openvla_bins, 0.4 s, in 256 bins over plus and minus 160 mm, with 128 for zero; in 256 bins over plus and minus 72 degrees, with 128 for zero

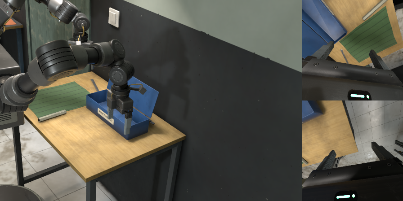R -123 85 1353, -10 87 48, 57 44 -69, 110. L -338 -172 1721, -10 87 47, -98 -17 10, 110. Base. Camera 934, 10 -87 -48

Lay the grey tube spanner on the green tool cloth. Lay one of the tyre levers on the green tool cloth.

128 128 128 128 128 128 255 131 128 128 135 63 93 255 128 128 128
